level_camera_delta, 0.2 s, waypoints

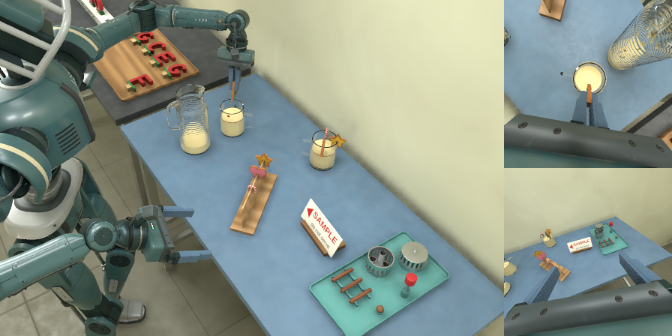R -119 886 651, 84 43 33, 37 -1 -93, 110. L -57 1014 1332, -7 95 -30, -96 1 27, 7. Base. Camera 1176, 0 72 69, 100 0 0

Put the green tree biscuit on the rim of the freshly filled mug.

R500500500 L501518501500500500493 B500500500
